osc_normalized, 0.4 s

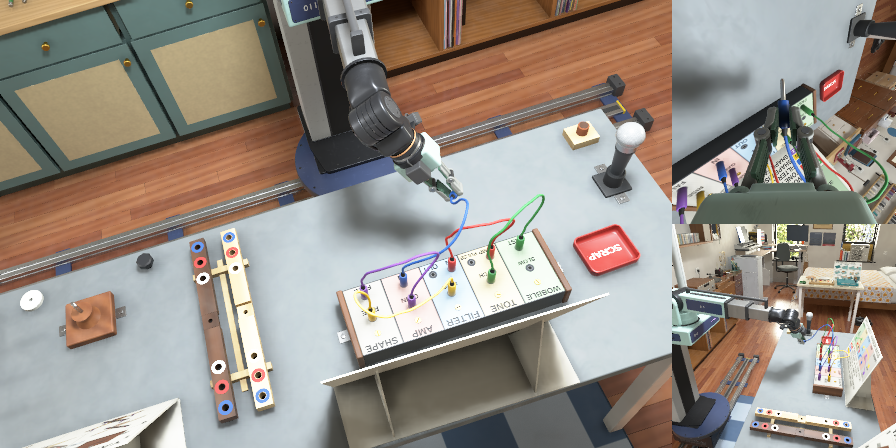R 748 56 944, 25 51 -83, 17 82 55, 13. Base. Camera 1392 -210 1903, -56 3 -83, 26 96 -14

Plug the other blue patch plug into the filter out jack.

[0.233, -0.197, 0.030, -0.171, -0.408, -0.014, 0.99, 0.000, 0.000, 0.000]
